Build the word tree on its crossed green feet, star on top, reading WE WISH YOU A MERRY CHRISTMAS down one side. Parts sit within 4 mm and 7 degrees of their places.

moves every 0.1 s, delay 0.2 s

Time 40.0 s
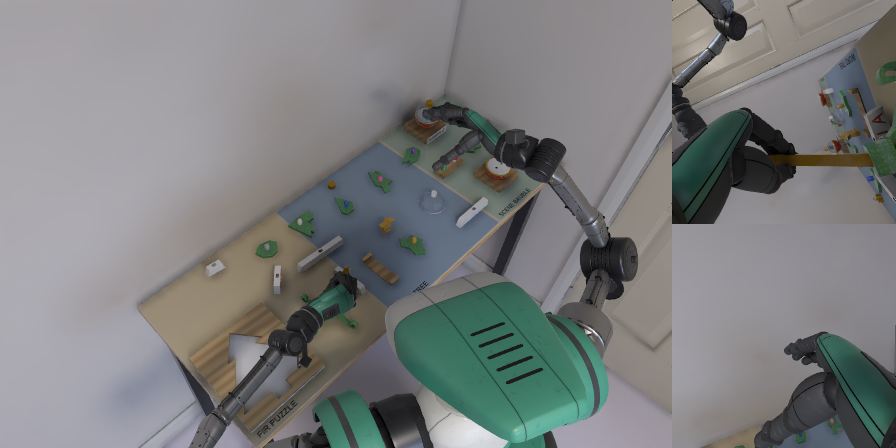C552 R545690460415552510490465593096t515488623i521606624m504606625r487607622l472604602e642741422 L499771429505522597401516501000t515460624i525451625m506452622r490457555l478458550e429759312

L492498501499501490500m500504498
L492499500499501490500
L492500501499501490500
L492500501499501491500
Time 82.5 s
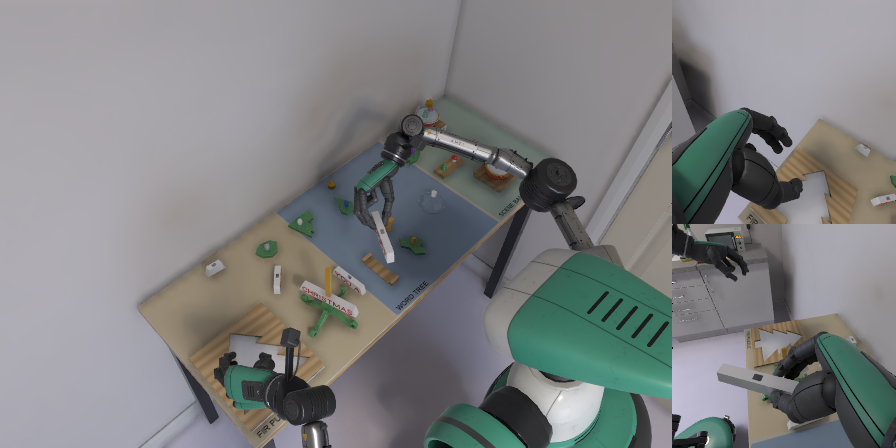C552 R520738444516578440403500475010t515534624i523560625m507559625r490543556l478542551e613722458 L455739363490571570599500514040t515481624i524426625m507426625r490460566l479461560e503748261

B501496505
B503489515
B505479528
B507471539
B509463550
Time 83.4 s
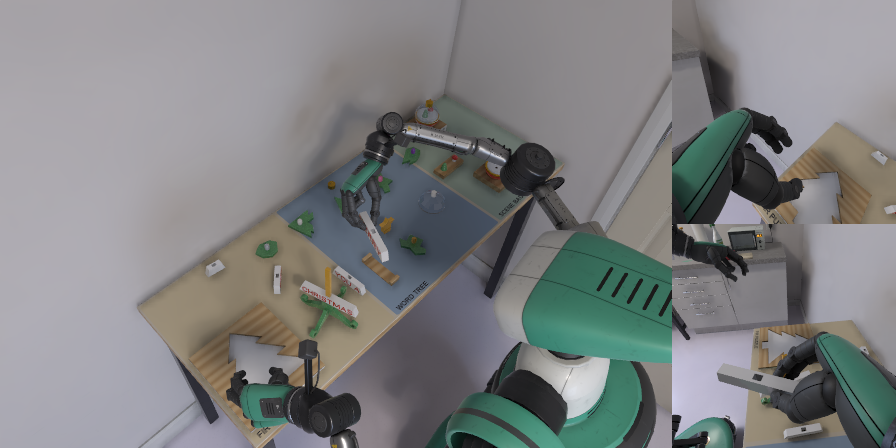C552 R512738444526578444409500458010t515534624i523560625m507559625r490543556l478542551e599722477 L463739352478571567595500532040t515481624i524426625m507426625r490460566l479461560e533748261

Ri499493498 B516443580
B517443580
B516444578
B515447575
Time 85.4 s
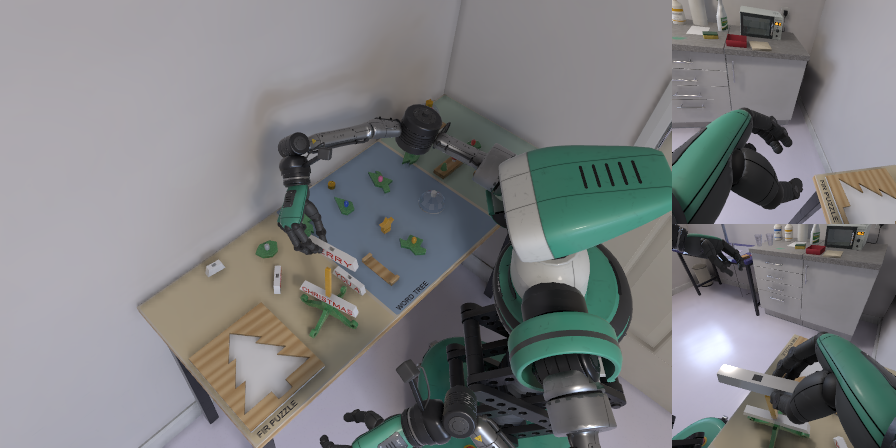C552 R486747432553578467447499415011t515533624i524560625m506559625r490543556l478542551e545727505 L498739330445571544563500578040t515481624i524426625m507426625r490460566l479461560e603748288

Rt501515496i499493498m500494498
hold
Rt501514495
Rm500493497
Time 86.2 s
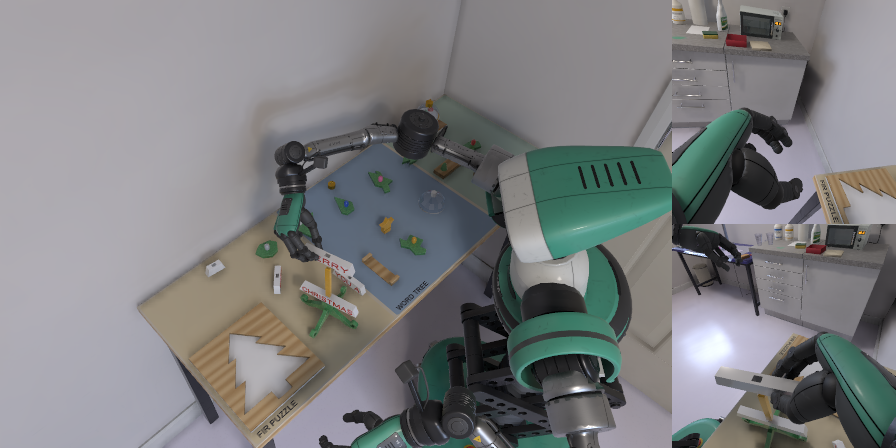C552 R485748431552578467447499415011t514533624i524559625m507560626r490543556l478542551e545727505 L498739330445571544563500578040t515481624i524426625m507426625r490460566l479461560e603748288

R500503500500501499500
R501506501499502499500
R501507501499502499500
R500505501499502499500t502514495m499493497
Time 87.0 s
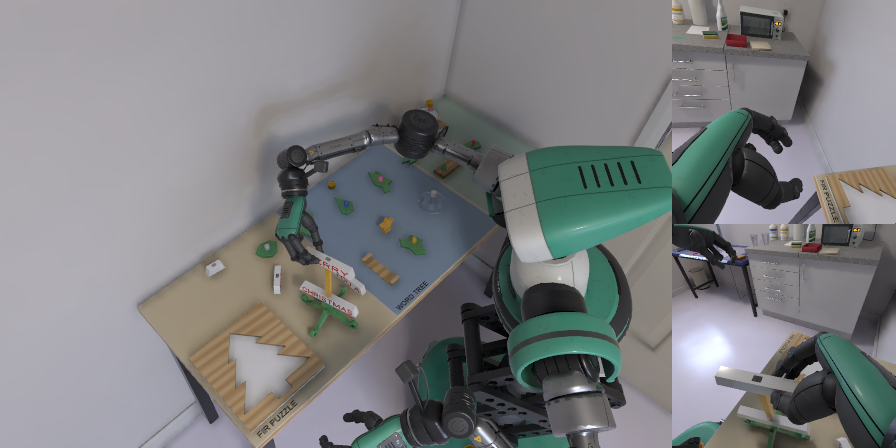C552 R485752431553577464445499417011t514533624i524559625m506560626r490543556l478542551e545729507 L498739330445571544563500578040t515481624i524426625m507426625r490460566l479461560e603748288

R500510500
R501515500
R501522500
R500528501
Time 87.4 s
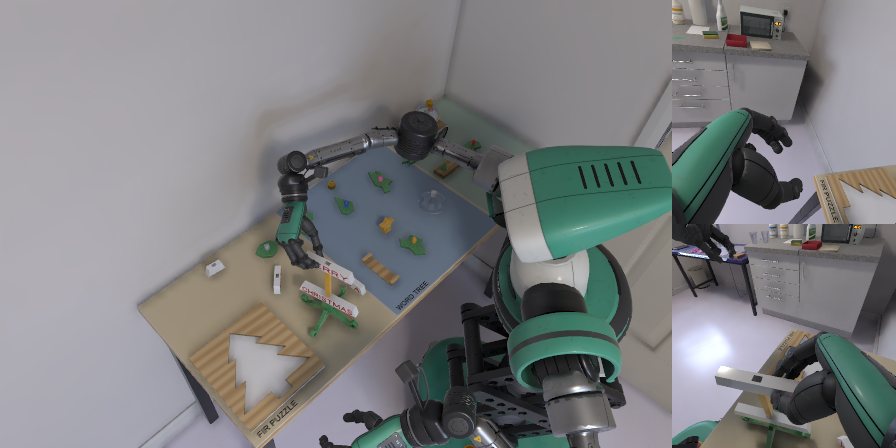C552 R485757431553577464445499417011t514533624i524559625m506560626r490543556l478542551e546731507 L498739330445571544563500578040t515481624i524426625m507426625r490460566l479461560e603748288

R499532501
R500534500500501500500
R500533500t503514496
R501530500
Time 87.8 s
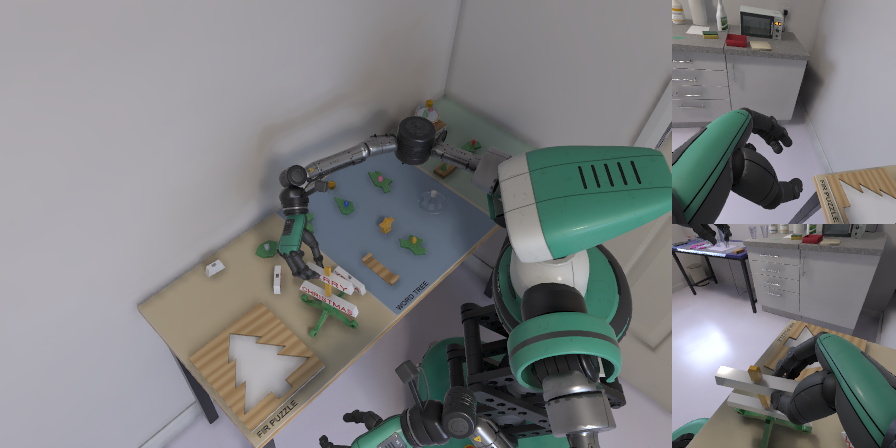C552 R485770431553577464444499417011t514533624i524559625m506560626r490543556l478542551e546737508 L498739330445571544563500578040t515481624i524426625m507426625r490460566l479461560e603748288

R500523500
R500516500
R500510500
R501507500
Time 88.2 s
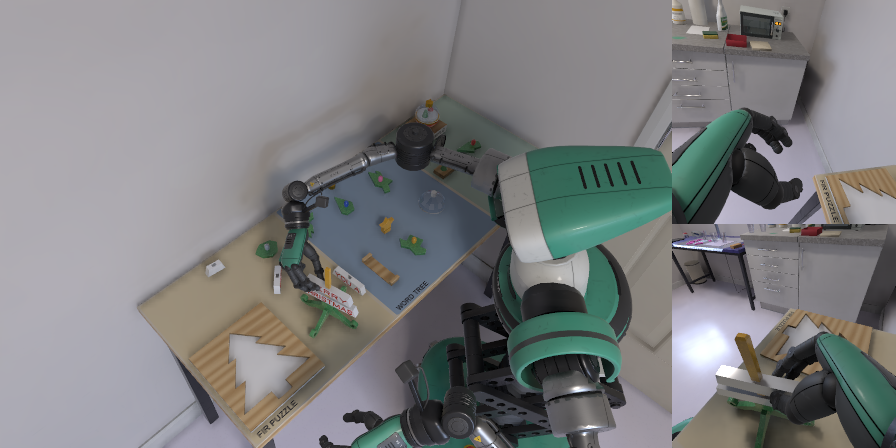C552 R485780431553577464444499417011t515533624i524559625m506560625r490543556l478542551e546741509 L498739330445571544563500578040t515481624i524426625m507426625r490460566l479461560e603748288

hold
hold
hold
Rt501507498i499496499m500497499
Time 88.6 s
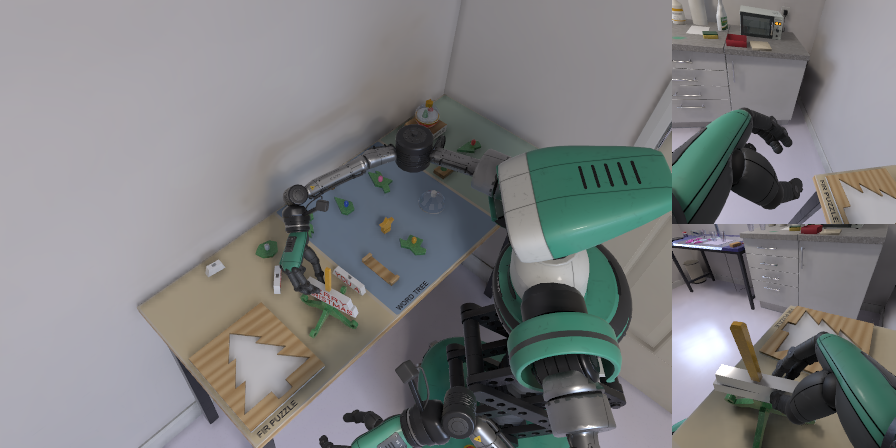C552 R485782431553577464444499417011t515533624i524559625m506560625r490543556l478542551e546742509 L498739330445571544563500578040t515481624i524426625m507426625r490460566l479461560e603748288

Rt499500500i500499500m500499500
R500500500499500499500t500499500i500501500m500501500
Rt500499500i500502500m500502500
R500500500t500499500i500503500m500503500
R499499501t500498500i500503500m500503500
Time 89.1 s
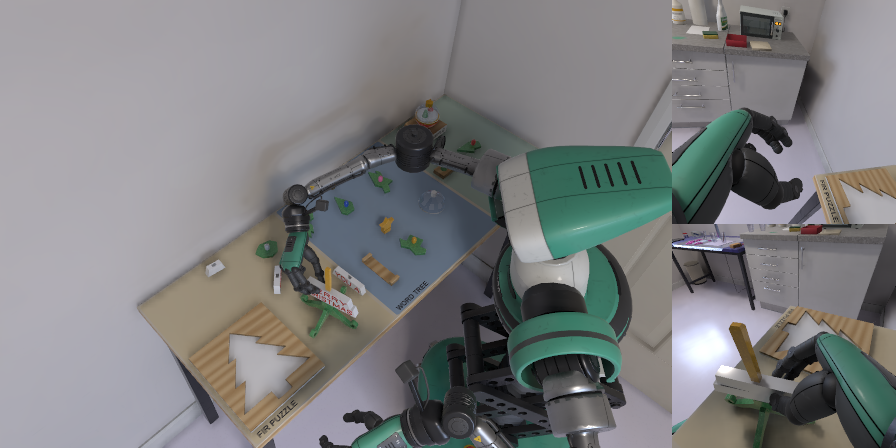C552 R485782431553576463444499417015t515531624i524561626m506561626r490543556l478542551e546742508 L498739330445571544563500578040t515481624i524426625m507426625r490460566l479461560e603748288

R497495502t500492500i500509500m500508500r500499504l500499503
R494490504501500501500t500489500i500512500m500512500
R489481509r500498506l501498506
R487475514r500500504
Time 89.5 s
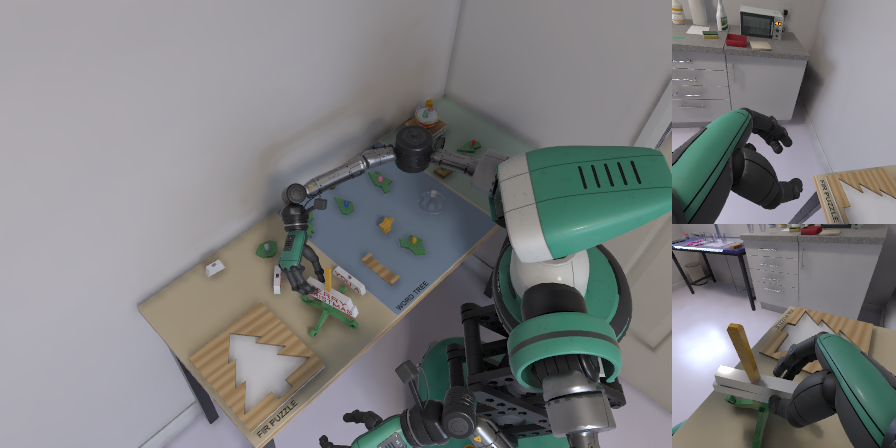C552 R484781432553577463444499417030t515524624i524570626m506570626r490542559l478541553e545741508 L498739330445571544563500578040t515481624i524426625m507426625r490460566l479461560e603748288

R495474523500503500500r500501503l500500503
R509479532501505501500r500500502l500500502
R522493537501506501500l500500502
R529507536501506501500r500499501
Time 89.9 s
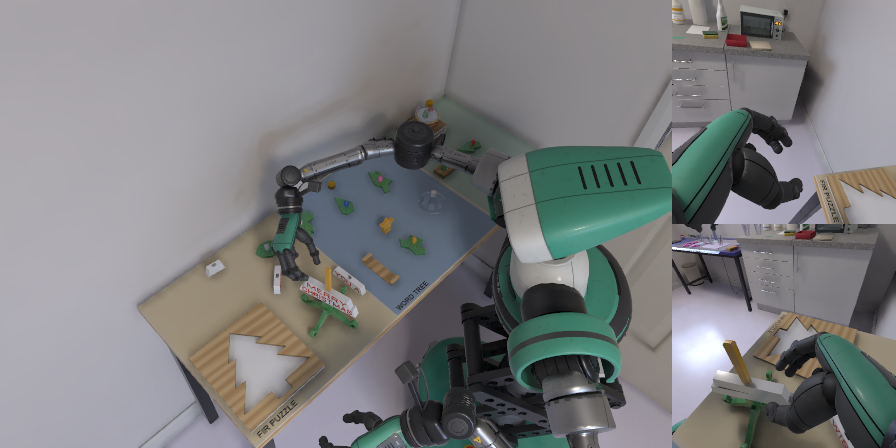C552 R482771441551577462441499419040t515520624i524575626m506575626r490542564l478540558e548737512 L498740330445571544563500578040t515481624i524426625m507426625r490460566l479461560e603748288

R529523532501505500500r500499501
R526532526500504500500r500499501
R520541519500503500500r500499501
R513544513500503500500r500500501
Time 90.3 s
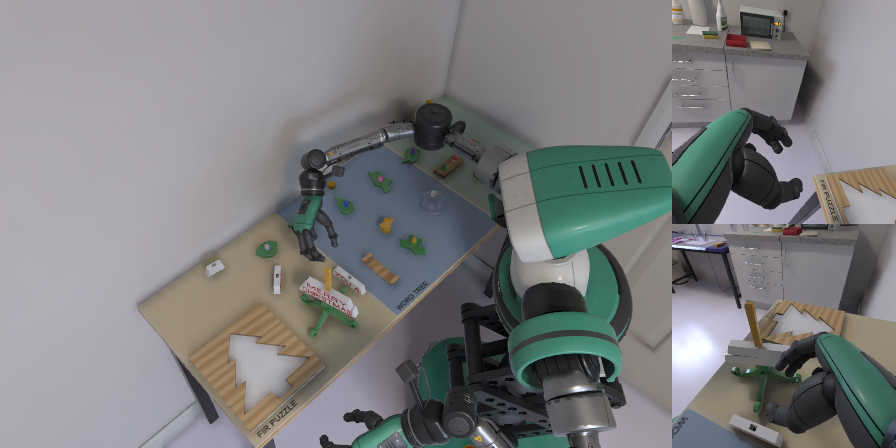C552 R494779455547578459435499424040t515519624i524575626m506575626r490540565l478539559e562740528 L498739330445571544563500578040t515481624i524426625m507426625r490460566l479461560e603748288

R507538507
R503528503
R501515501501500500500
hold
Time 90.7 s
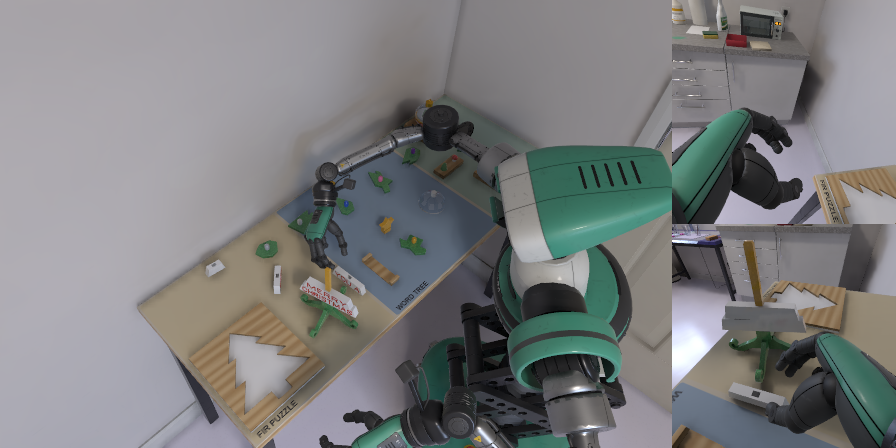C552 R497794458546578458433499426040t515519624i524575626m506575626r490540566l478539559e566745531 L498739330445571544563500578040t515481624i524426625m507426625r490460566l479461560e603748288

hold
R500499500
R500500500t500503500i500496500m500496500
R501504498t500505500i500494500m500494500
R502508497i500493500m500494500
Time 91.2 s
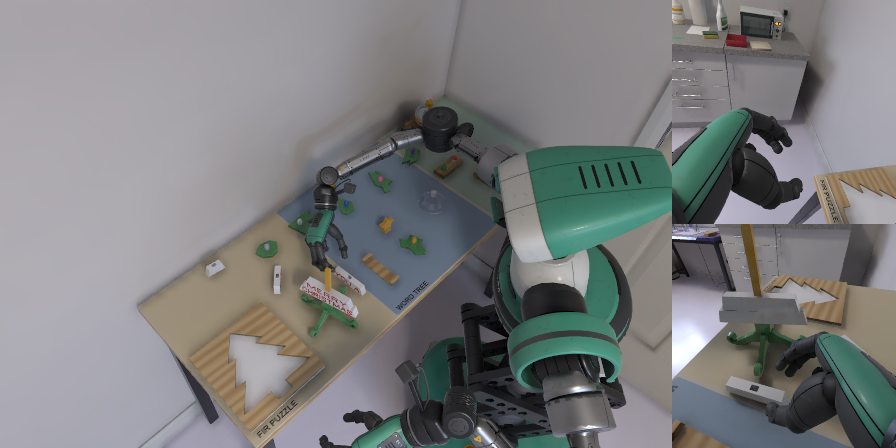C552 R497796458546579459433500426040t515519624i524574626m506575626r490540566l478539559e566745530 L498739330445571544563500578040t515481624i524426625m507426625r490460566l479461560e603748288

R504512495t500504500i500493499m500494499
R505514495t500504500i500493499m500494499
R506515494t500504500i500494500m500494500e500502500
R506514494t500504500m500495500
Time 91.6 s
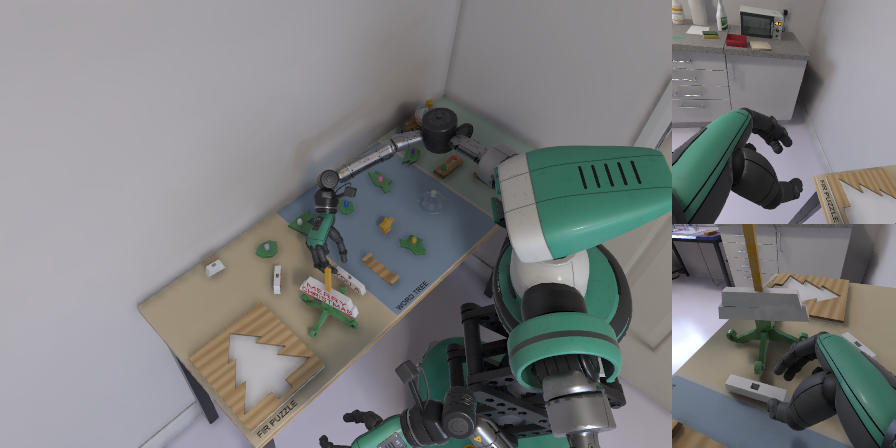C552 R498800457546579459433500426026t515525624i524566625m506567625r490540566l478539559e566747530 L498739330445571544563500578040t515481624i524426625m507426625r490460566l479461560e603748288

R505510496t500504500i499496500m500495500
R503506498t500505500i499494500m500495500
Rt500505500m500495500
Rt500500499i500499500m500497500
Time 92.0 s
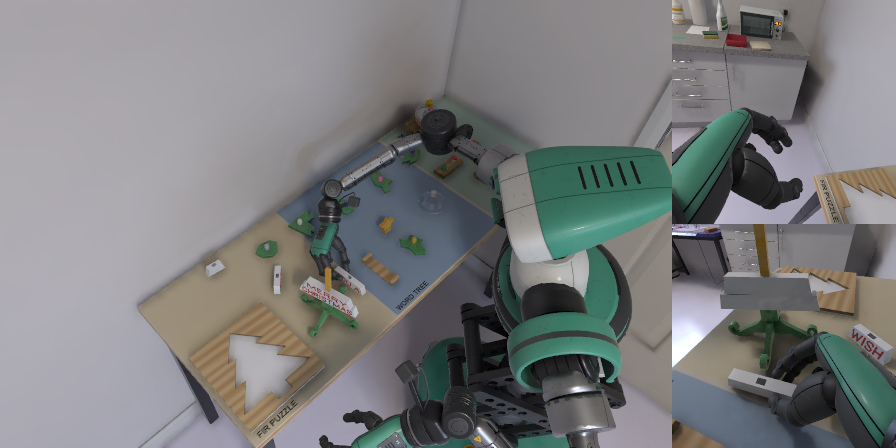C552 R500805455546579459433500426015t515530624i524560625m506560625r490540566l478539559e566748530 L498739330445571544563500578040t515481624i524426625m507426625r490460566l479461560e603748288

Rt501509497i499496498m500497498r500500499
Rt501517495i499493497m499494497r500500497l501500498
Rt502523492i498490496m499491495
R500499500r500500497l501500497
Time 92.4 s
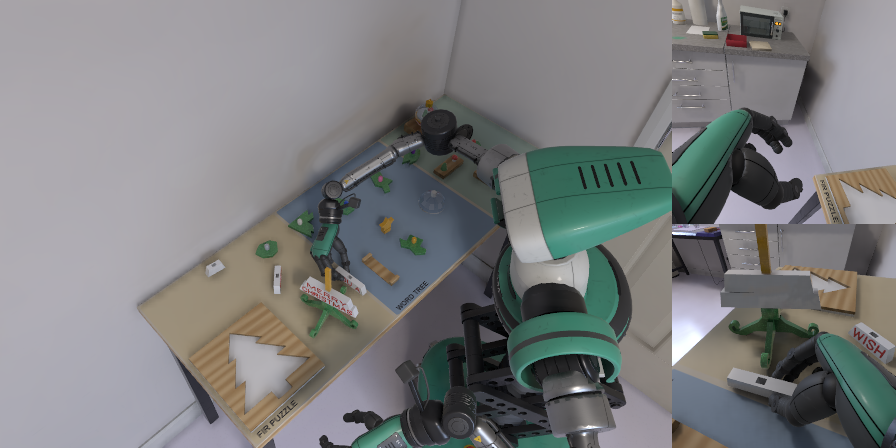C552 R501805455546579459433500426012t515531624i523558625m506558625r490540565l479539559e566748530 L498739330445571544563500578040t515481624i524426625m507426625r490460566l479461560e603748288

R500494500t502521493i498489496m500490495r500500497
R500486500r500500497l500500498
R500472499r500500497l500500498
R500460498500499500500
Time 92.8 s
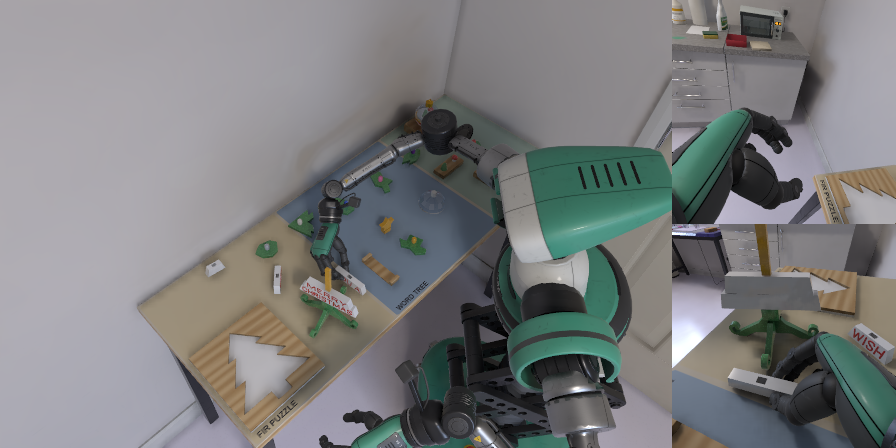C552 R501803455546579458433500426010t515532624i523557625m507558625r490540561l479539556e566747531 L498740330445571544563500578040t515481624i524426625m507426625r490460566l479461560e603748288

R499451497r500501497l500501498
R498447496500499500500
R497445494499498500500l500501498
R495445491499497500500
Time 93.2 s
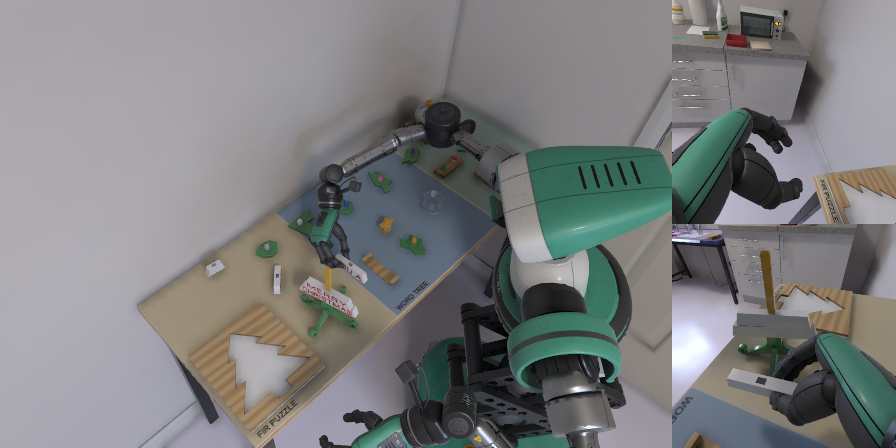C552 R500784454546579459433500425010t515532624i524557625m507558625r490541558l479540553e567741532 L498739330445571544563500578040t515481624i524426625m507426625r490460566l479461560e603748288

R493446488500497500500r499501499l500501498
R491448484500497500500
R488451479500496500500e477479478
R484455474500495500500r500501499e473479471
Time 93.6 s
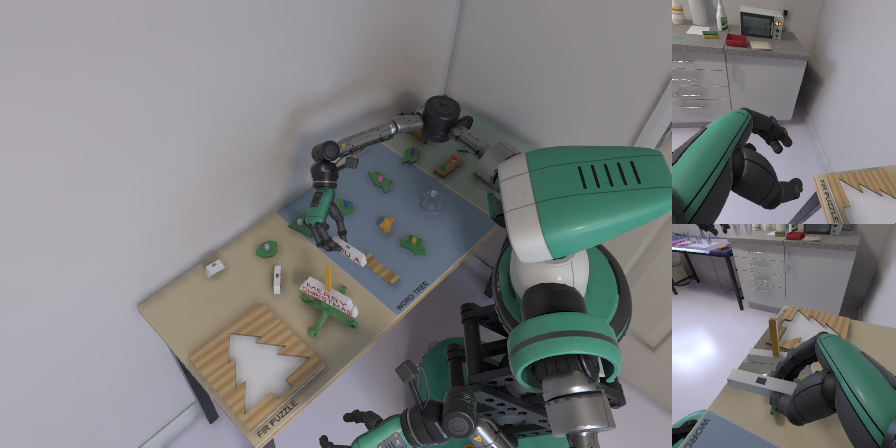C552 R497761449547579461437500423010t515532624i524557625m507558625r490542557l478541551e562734527 L498739330445571544563500578040t515481624i524426625m507426625r490460566l479461560e603748288

R480464466500493500500e469483462
R478476462500492500500e467488455
R481493467500493500500e475495461
R487507478500495500500
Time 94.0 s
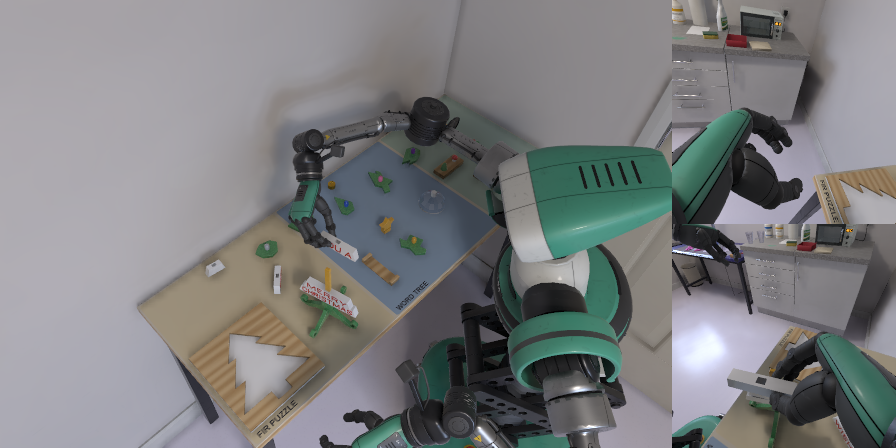C552 R490746436551579466445500417010t515532624i524557625m507558625r490542556l478542551e549726512 L498740330445571544563500578040t515481624i524426625m507426625r490460566l479461560e603748288

R494509490
hold
hold
hold
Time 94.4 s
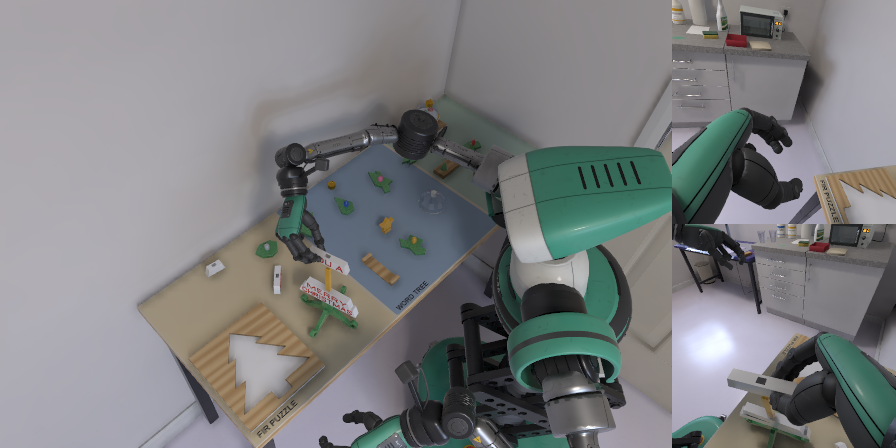C552 R486748430553579468448500414010t515532624i524557625m507558625r490542556l478542551e545727504 L498739330445571544563500578040t515481624i524426625m507426625r490460566l479461560e603748288

R500505500500501499500
R501510500499502498500
R501512500499502498500
R500510501
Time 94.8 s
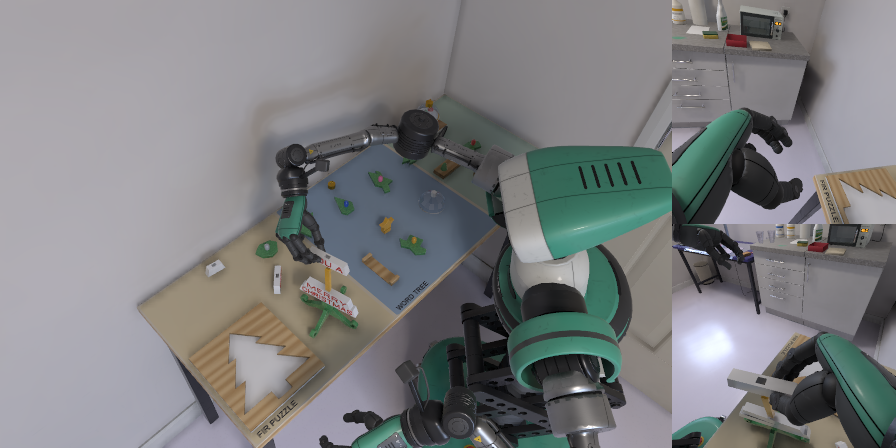C552 R486750430553578467447500415010t515532624i524557625m507558625r490542556l478542551e545728505 L498740330445571544563500578040t515481624i524426625m507426625r490460566l479461560e603748288

R500508501
R500508500
R500511500
R500515500
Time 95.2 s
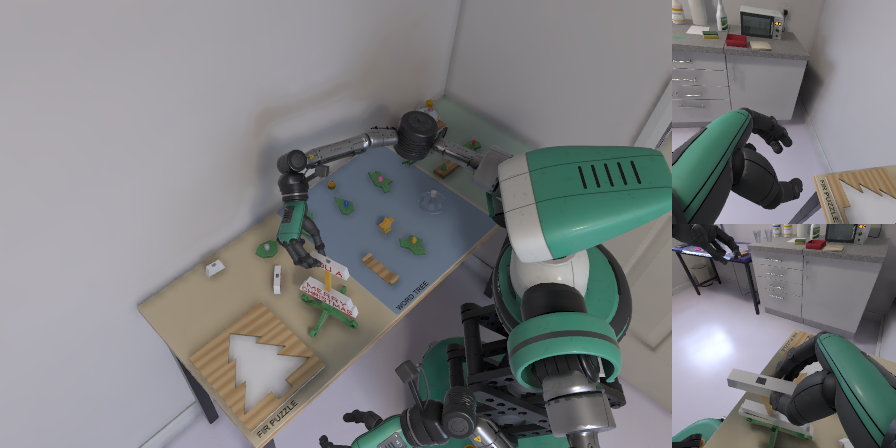C552 R486754430554577466446500416010t515532624i524557625m507558625r490542556l478542551e545730506 L498739330445571544563500578040t515481624i524426625m507426625r490460566l479461560e603748288

R500523500
R501529500t503521493i498490496m498490495r500501500
R501532501
R500530501
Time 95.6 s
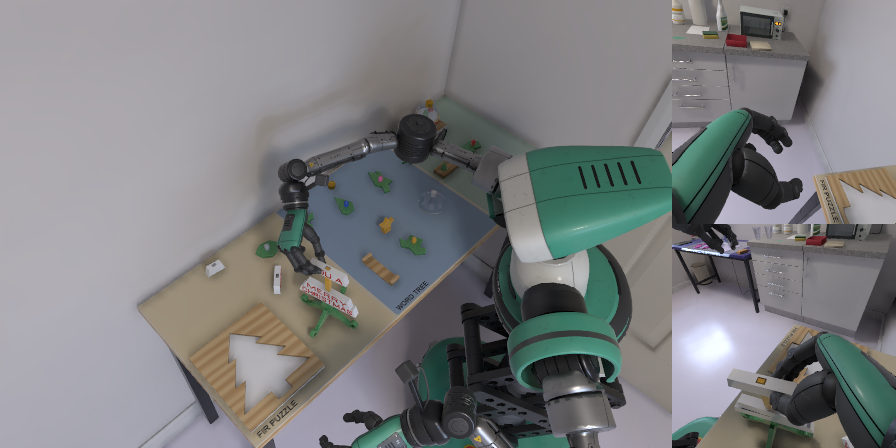C552 R486763430554577466446500416010t515532624i524557625m507558625r490543556l478542551e545734507 L498739330445571544563500578040t515481624i524426625m507426625r490460566l479461560e603748288

R500524500
R500517500
R500511500
R500507500
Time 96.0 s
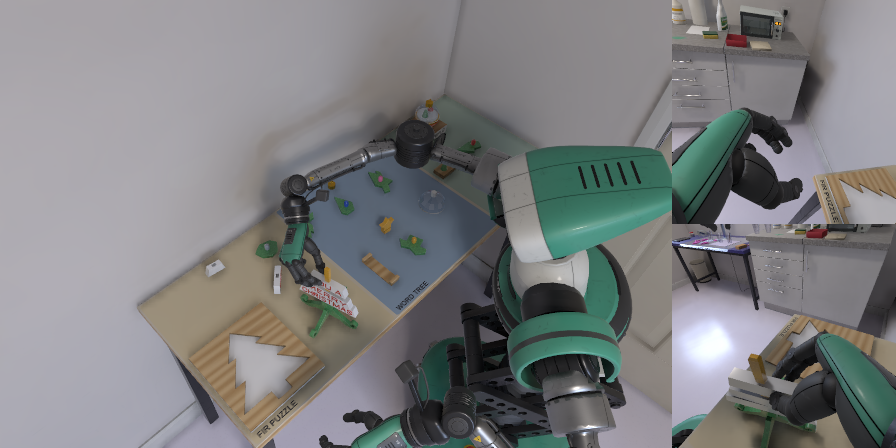C552 R486774430554577466447500415010t515532624i523558625m506558625r490543556l478542551e545738508 L498739330445571544563500578040t515481624i524426625m507426625r490460566l479461560e603748288

R500503500
hold
hold
Rt501511497i499495498m500495498
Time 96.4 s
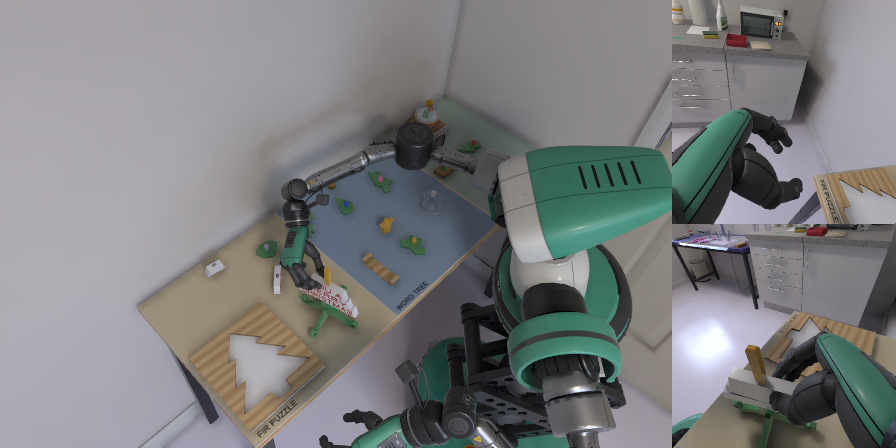C552 R486776430554577466446500416010t515532624i523558625m506558625r490543556l478542551e545739508 L498739330445571544563500578040t515481624i524426625m507426625r490460566l479461560e603748288

Rt499500500i500499500m500499500
R500500500500500499500t500499500i500501500m500501500
Rt500499500i500502500m500502500
Rt500499500i500502500m500502500
R500499501499500500500t500498500i500503500m500503500
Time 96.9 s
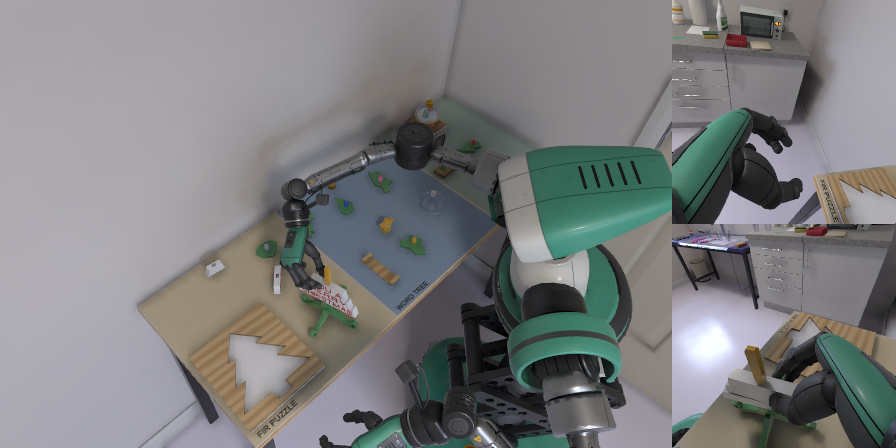C552 R486776430554577466446501416014t515530624i523559626m506559625r490543556l478542551e545739507 L498739330445571544563500578040t515481624i524426625m507426625r490460566l479461560e603748288

R497495503t500492500i500510500m500509500r500498503l500499503
R493489505501500501500t500489500i500514500m500513500r500499503
R488477509t500492500i500511500m500511500r500498506l501498506
R484467512500501501500r500500504l500499504
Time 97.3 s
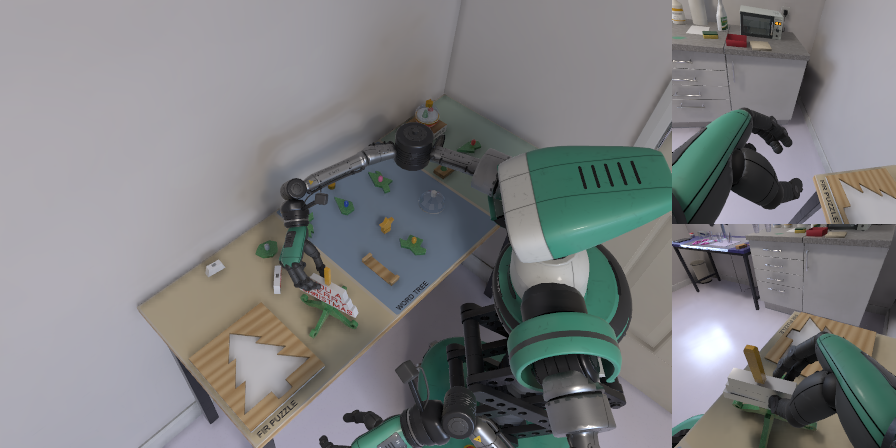C552 R485775431554577466446500416026t515525625i523566626m506566625r490542558l478541552e545738507 L498739330445571544563500578040t515481624i524426625m507426625r490460566l479461560e603748288

R485455512500504500500r500500502l500500503
R488449512500508499500r500500502l500500502
R489448515499513499500r500500502
R487455520499516499500
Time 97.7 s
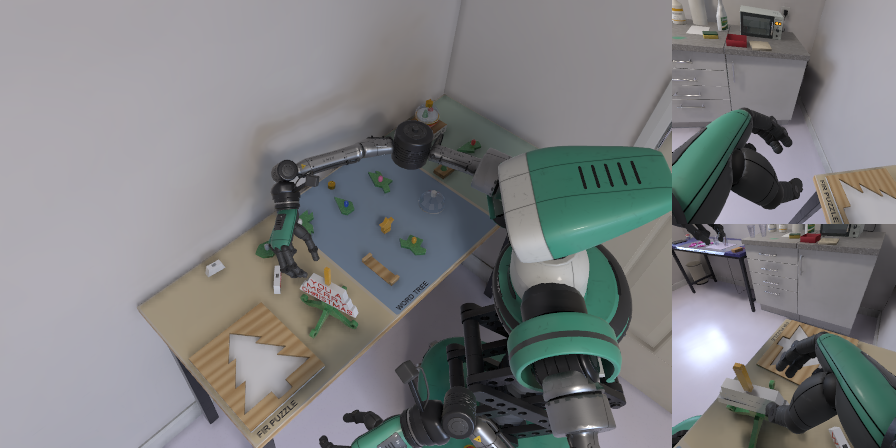C552 R479759435552577464443500418040t515519624i523574626m506574625r490541562l478540557e544731504 L498740330445571544563500578040t515481624i524426625m507426625r490460566l479461560e603748288

R485466524499518499500t500501500r500500502l501500501e511482513
R485478524499519499500e515474515
R486490523499519499500r500499501l501500501e518469516
R486498524499520500500r500499501e519468512
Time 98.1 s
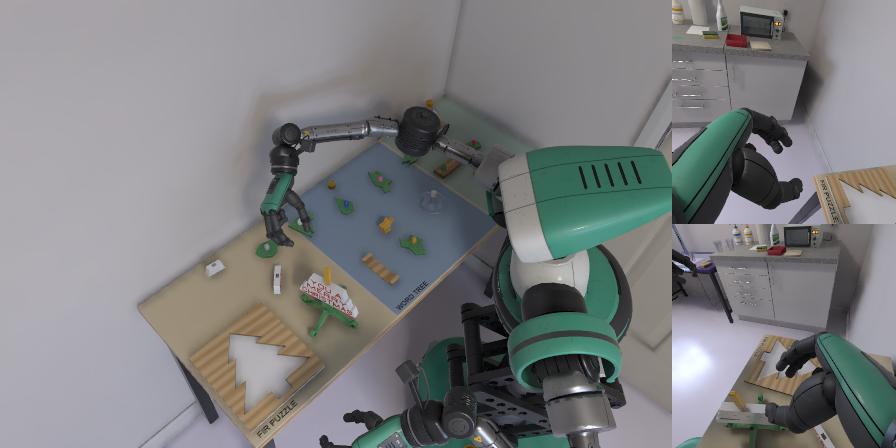C552 R473743443543576452425500434040t515519624i524574626m506574625r490541565l479539559e548722509 L498739330445571544563500578040t515481624i524426625m507426625r490460566l479461560e603748288

R486509524499520500500e520474512
R486520525499520499500e517481510
R486532524499519499500e515489510
R487540523499519500500e511495510
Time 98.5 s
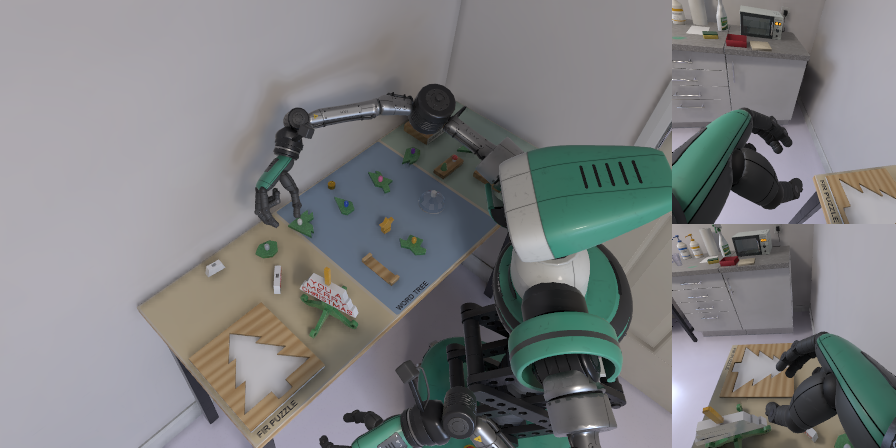C552 R466743453528575440410500457040t515519624i524574626m506574625r490540566l479539559e556711514 L498740330445571544563500578040t515481624i524426625m507426625r490460566l479461560e603748288

R490549519499517500500
R492553515499514500500
R494555511500511500500
R495556508500509500500
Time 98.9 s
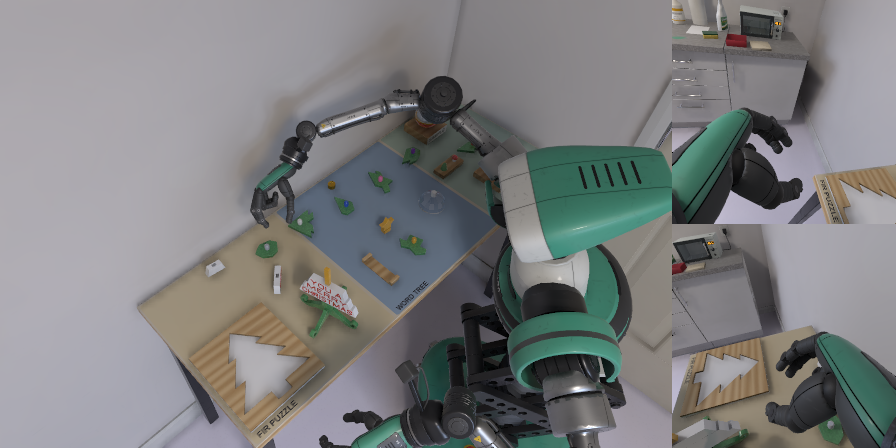C552 R460761461512573433402500482040t515519624i524574626m506574625r490540566l479539559e559713518 L498739330445571544563500578040t515481624i524426625m507426625r490460566l479461560e603748288

R497556505500508500500
R498554503500506500500
R499544502500504500500
R500532502500503500500
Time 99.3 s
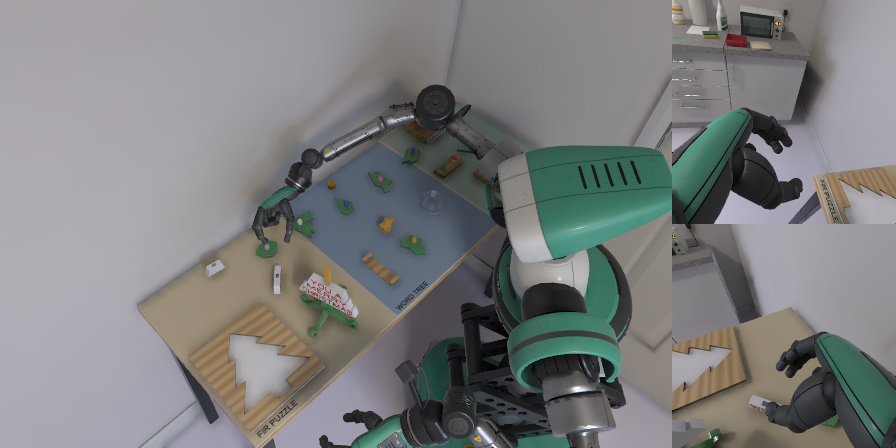C552 R458785464504573432400501495040t515519624i524574626m506574625r490540566l479539559e556723520 L498739330445571544563500578040t515481624i524426625m507426625r490460566l479461560e603748288

R500516501
hold
hold
hold
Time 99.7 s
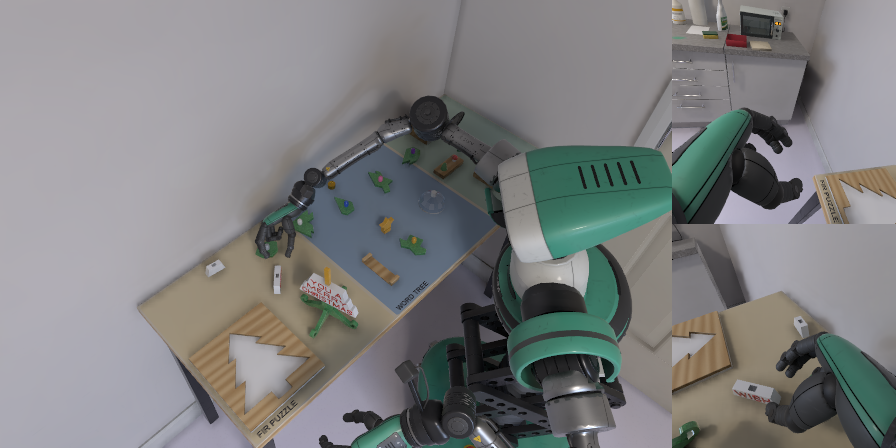C552 R458796465502573432400501498040t515519624i524574626m506574625r490540566l479539559e555728520 L498739330445571544563500578040t515481624i524426625m507426625r490460566l479461560e603748288

hold
R500500500
R500502498t500505500i500495500m500495500
R500505494500499501500
R500509491t500505500i500495500m500495500
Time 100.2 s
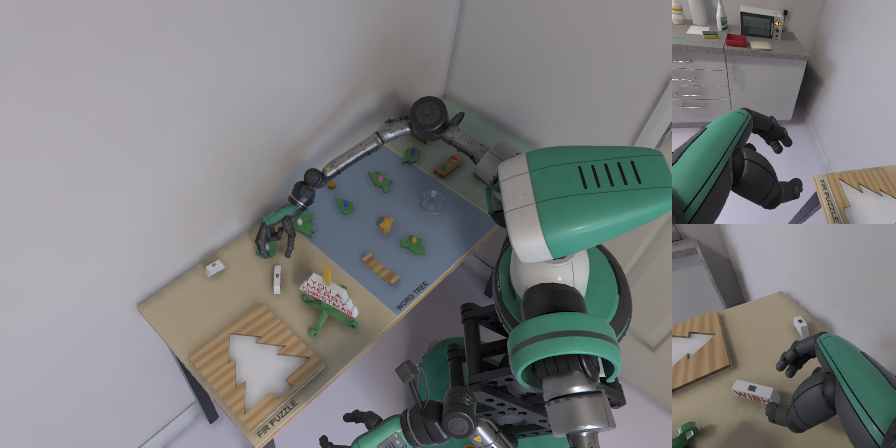C552 R458796465502573432400501498039t515520625i523574626m506574625r490540566l479539559e555728520 L498739330445571544563500578040t515481624i524426625m507426625r490460566l479461560e603748288

R500513489t500505500i500494500m500495500
R499514488t500504500i500495500m500495500
R499514488t500504500i500494500m500495500
R500512490t500505500i500494500m500495500
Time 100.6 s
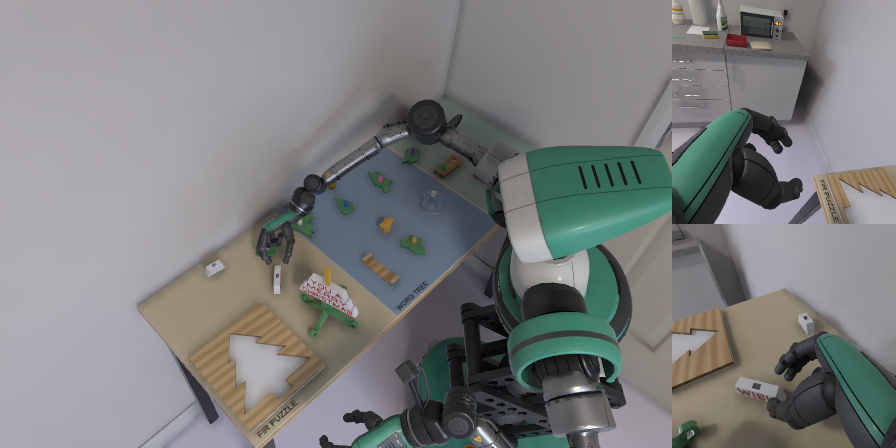C552 R458801461502573432400500497025t515526625i524567626m506567625r490540566l479539559e553731519 L498739330445571544563500578040t515481624i524426625m507426625r490460566l479461560e603748288

R501509494t500505500i500494500m500495500
R500504497t500505500i500494500m500495500
Rt500501500i500498500m500495500
Rt500505499i500497499m500499499
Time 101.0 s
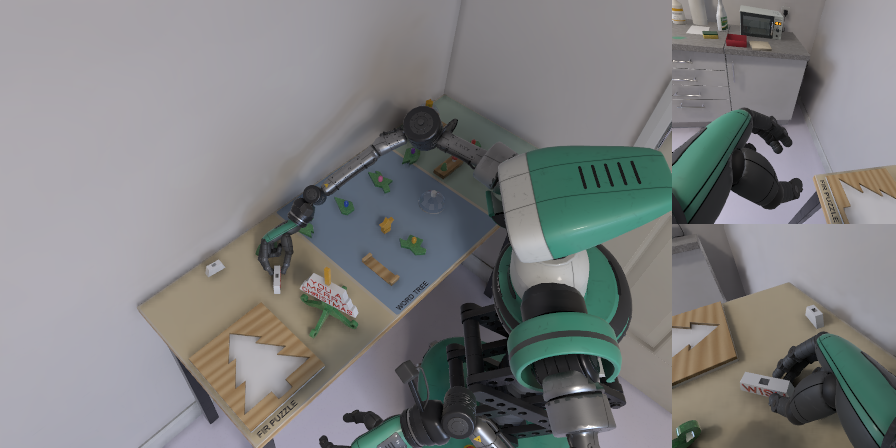C552 R458805457502573432400500497014t515531625i524560626m506561625r490540566l479539559e552734517 L498739330445571544563500578040t515481624i524426625m507426625r490460566l479461560e603748288

Rt501513495i499494497m500496497r500500498l500500498
Rt502521492i498490496m500493496r500500497
Rt502522492i498489496m500491496r500500497l500500497
R501497500r500500497
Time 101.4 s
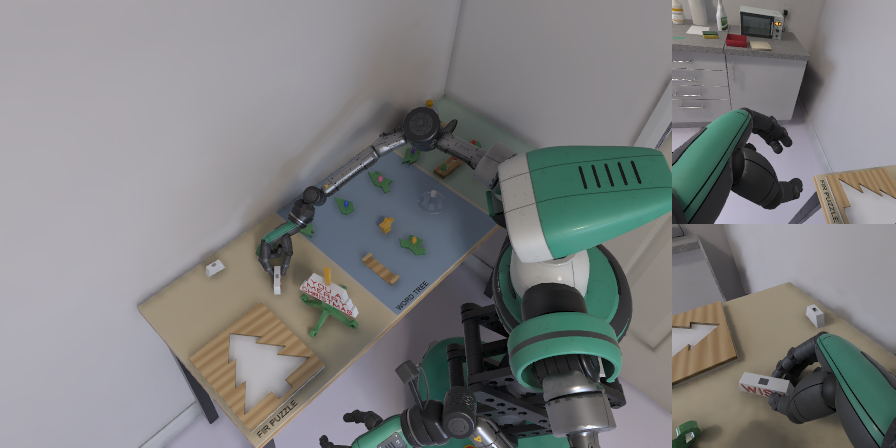C552 R458805457502573432400500497011t515533624i524559625m506560625r490540565l479539558e552734517 L498739330445571544563500578040t515481624i524426625m507426625r490460566l479461560e603748288

R501491500t502520493r500500497l501501498
R495482495499501502500r500500497l501501498
R487471487497504505500r500500497l500501498
R482464480496506507500
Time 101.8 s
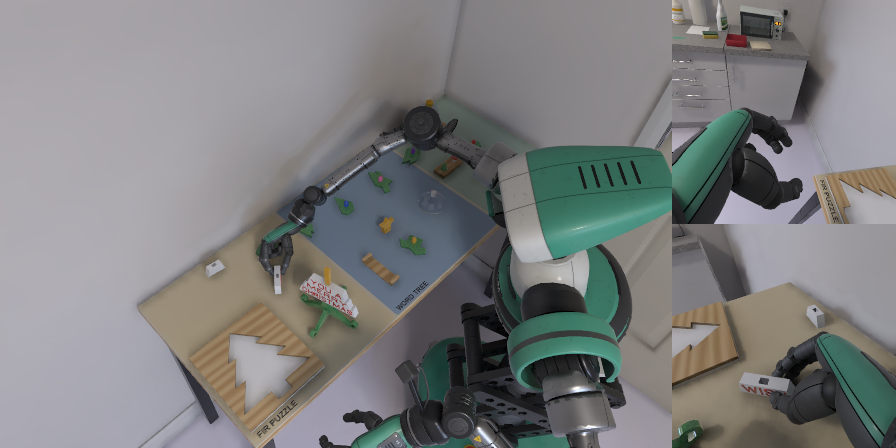C552 R458803457502573432400500497011t515533624i524558625m507559625r490540561l479540555e552732517 L498739330445571544563500578040t515481624i524426625m507426625r490460566l479461560e603748288

R479460477495507508500r500501497l500500498e494483488
R479459476495508508500e493483486
R480458476494508507500l500501498e494486487
R482457475494509507500e494488487
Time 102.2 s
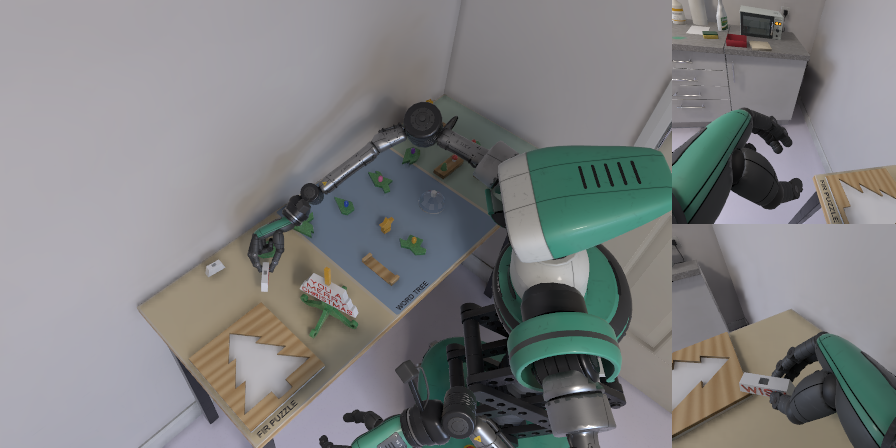C552 R449788449488568428401490506011t515533624i524558625m507559625r490541558l479541553e550725513 L498739330445571544563500578040t515481624i524426625m507426625r490460566l479461560e603748288

R483458476494510507500r499501499l500501499e495490488
R485456475494510507500e497493491
R487457474493510506500e495500492
R489455474493511505500r500502499e494501491
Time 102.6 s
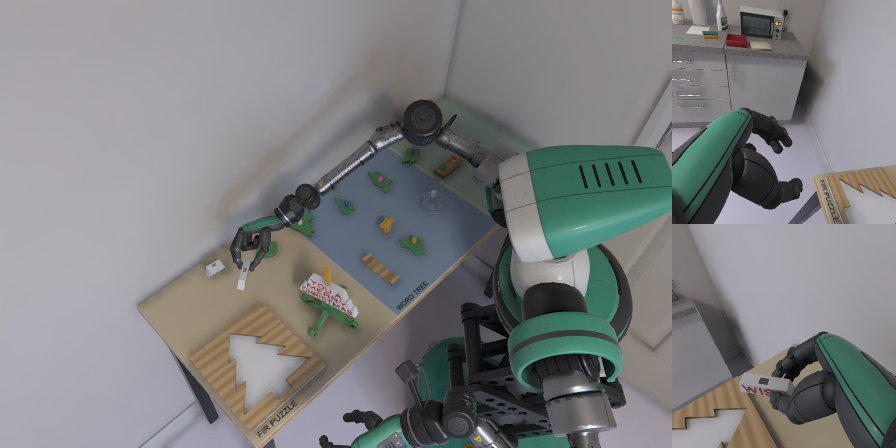C552 R441770438472560425404481521011t515533624i524558625m507559625r490542556l478542551e548721508 L498740330445571544563500578040t515481624i524426625m507426625r490460566l479461560e603748288

R492457473493512504500
R495455472492513503500
R499456470492514502500
R505458468493515500500e494482476
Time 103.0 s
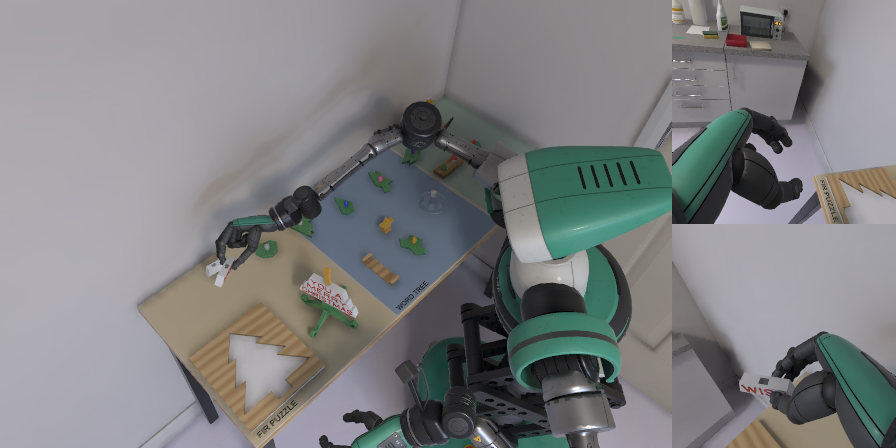C552 R436751427456550426410478538011t515533624i524558625m507559625r490543556l478542551e545720503 L498739330445571544563500578040t515481624i524426625m507426625r490460566l479461560e603748288

R512462466493516498500e496478471
R519468465494516495500e498478470
R526478465496516492500e500479469
R534487467498515490500e499485471
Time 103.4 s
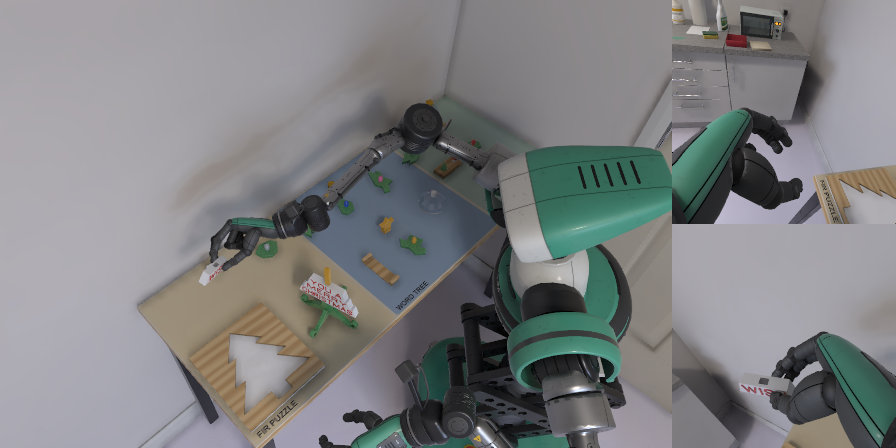C552 R438734413441544432421484559011t515533624i524558625m507559625r490543556l478542551e544712492 L498739330445571544563500578040t515481624i524426625m507426625r490460566l479461560e603748288

R541495469501514489500e498492473
R545502472503512487500e500492475
R546507476505510487500e502489474
R547510479506508487500t503520493e504488476
